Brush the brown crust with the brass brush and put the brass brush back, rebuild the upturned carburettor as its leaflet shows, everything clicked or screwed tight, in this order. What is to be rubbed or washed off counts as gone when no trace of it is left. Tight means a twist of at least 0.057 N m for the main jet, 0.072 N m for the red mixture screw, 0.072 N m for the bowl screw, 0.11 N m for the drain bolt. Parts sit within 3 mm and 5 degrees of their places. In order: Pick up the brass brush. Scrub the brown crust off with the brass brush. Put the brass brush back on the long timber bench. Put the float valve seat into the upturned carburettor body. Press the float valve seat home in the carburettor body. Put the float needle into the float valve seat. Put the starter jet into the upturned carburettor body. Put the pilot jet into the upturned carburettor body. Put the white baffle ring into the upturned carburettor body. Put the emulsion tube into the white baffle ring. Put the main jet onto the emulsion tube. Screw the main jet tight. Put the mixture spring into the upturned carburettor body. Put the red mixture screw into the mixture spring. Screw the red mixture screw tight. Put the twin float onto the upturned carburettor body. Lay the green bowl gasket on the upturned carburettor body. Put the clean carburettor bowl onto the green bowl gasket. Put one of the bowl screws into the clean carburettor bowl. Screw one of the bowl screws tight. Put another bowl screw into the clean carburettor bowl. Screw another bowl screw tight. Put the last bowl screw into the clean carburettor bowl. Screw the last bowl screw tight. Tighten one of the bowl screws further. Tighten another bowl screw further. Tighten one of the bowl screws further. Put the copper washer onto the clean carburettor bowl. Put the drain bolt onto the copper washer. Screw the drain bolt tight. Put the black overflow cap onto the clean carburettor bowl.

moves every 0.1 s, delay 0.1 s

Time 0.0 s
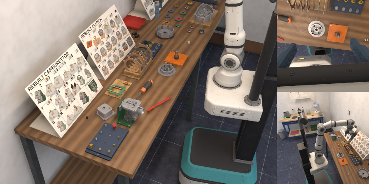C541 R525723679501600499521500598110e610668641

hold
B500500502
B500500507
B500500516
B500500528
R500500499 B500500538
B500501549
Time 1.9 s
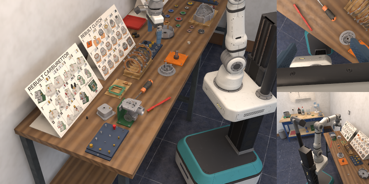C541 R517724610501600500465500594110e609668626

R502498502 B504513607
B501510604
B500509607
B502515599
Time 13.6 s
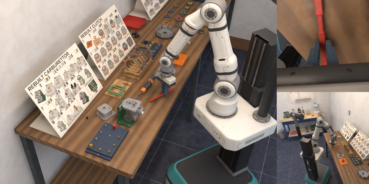C541 R535810608500600500437500577011e579671590

hold
hold
R500500500500500500517
hold
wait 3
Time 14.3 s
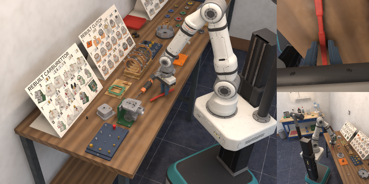C541 R535810608500600500437500577025e579671590

hold
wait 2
R500493500
R499487499
R496483496
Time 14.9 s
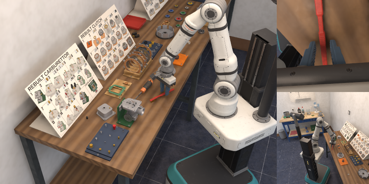C541 R535809608500600500437500577028e580671589

R490483492
R481484485
R474486479500499500500
R473492478
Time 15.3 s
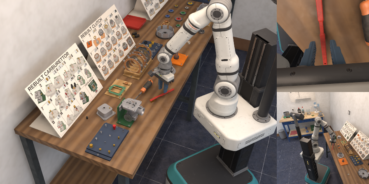C541 R531802605500600500437500577028e584670586

R477498481
R484503487
R491506492
R496504497
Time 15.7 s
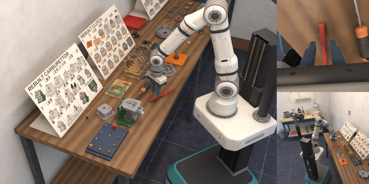C541 R521800597501600500436500577028e579671584

hold
R500500500
hold
hold
R500507500
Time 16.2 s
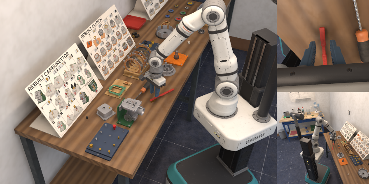C541 R520802596500600500436500577028e578671584

R500514500500501500500
R500515500
R500512500
R500510500
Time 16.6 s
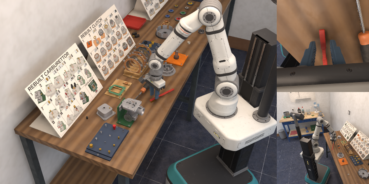C541 R520806596500600500437500577028e574672584

R500510500
R500506500
R501502500
hold
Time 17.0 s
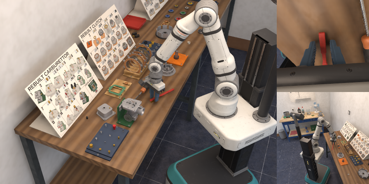C541 R520810596500600500437500577028e571674585

R500500500500500500472
hold
hold
hold
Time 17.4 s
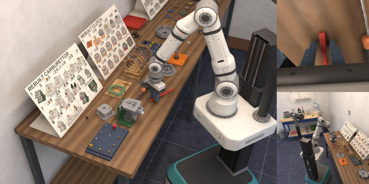C541 R520810596500600500437500577023e571674585

hold
hold
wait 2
R500496500
R500491500500501500500
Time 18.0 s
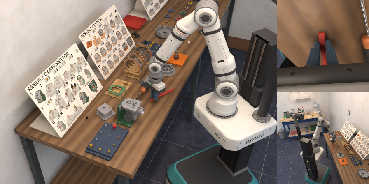C541 R520810596500600500437500577011e571674585

R498483497500507500500
R494476494500514500500
R488470488500517500500
R484466483500518500500
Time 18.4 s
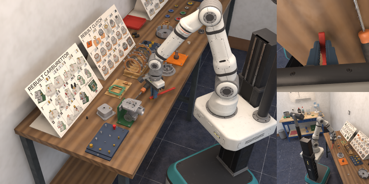C541 R519803595500600500445500583011e576672584

R480464479499518500500
R478464477499519500500
R476466475500519500500
R476469475500518500500
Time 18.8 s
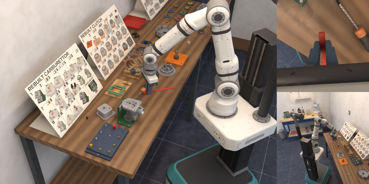C541 R511789587500600500469500595011e582670580

R478474477499518500500
R482480481499518500500
R487489486499518500500
R491496491500517500500
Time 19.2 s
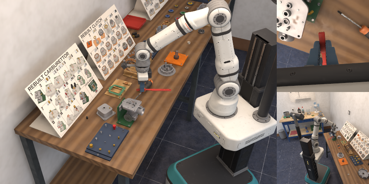C541 R502777577501600500495500600011e581670577

R495500496500510500500
hold
hold
hold
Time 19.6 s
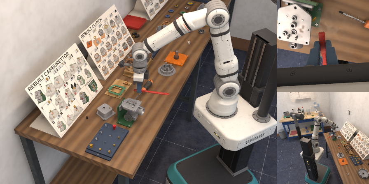C541 R500777574501600500511500599011e579670577

hold
R498500490
R497501480500501499500
R496504476
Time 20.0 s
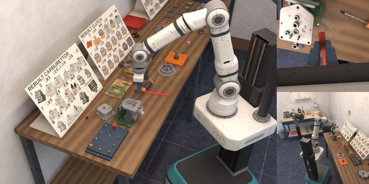C541 R499777572501600500511500599011e579670576

R497506479499500499500
R500509486
R503510493
R507509497
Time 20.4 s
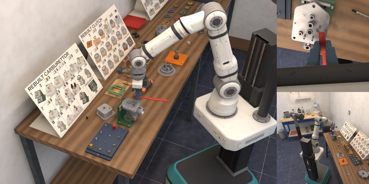C541 R499780564502600500511500599011e576671574

R509507499
R508506499
R504505499
R496505501
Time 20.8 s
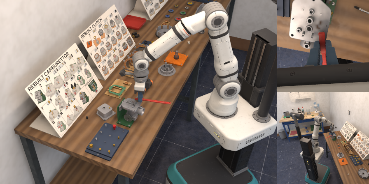C541 R501782564501600500511500599011e577671574

R487505502
R479505503
R479505502
R494505500
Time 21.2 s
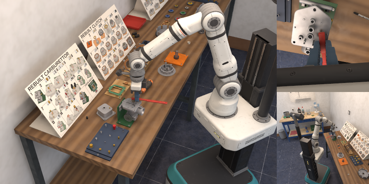C541 R496782565502600500511500599011e573672573

R510505499
R521505498
R523505498
R515505498
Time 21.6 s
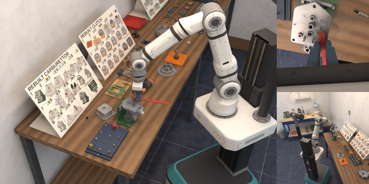C541 R500782564501600500511500599011e575672573

hold
hold
hold
R493504501
R485504502
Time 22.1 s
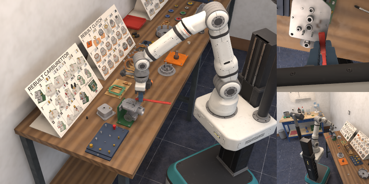C541 R502782564501600500511500599011e577671574

R478504503
R480504502
R495504501
R511504499
